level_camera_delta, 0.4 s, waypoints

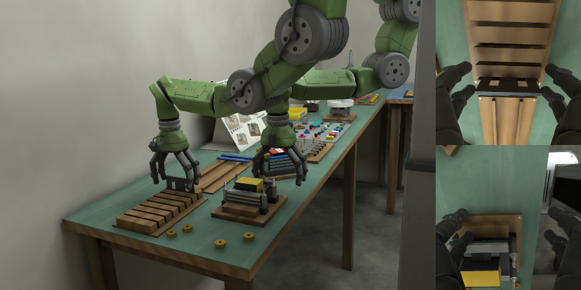R 144 396 1003, 0 100 0, 86 0 -50, 106, tips 18 -61 146, 18 61 147, -18 61 146, -18 -61 147. L -149 395 1022, 0 100 -1, -87 1 50, 97, tips 18 57 147, 18 -57 147, -18 -56 147, -18 57 147. Base. Camera 464, -2 28 96, 100 7 0

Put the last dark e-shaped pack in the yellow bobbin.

R501501477500500500500t500500500i500500500m500500500r500500500 L499501501500500500492t500497500i500506500m500501500r500499500 B500500500
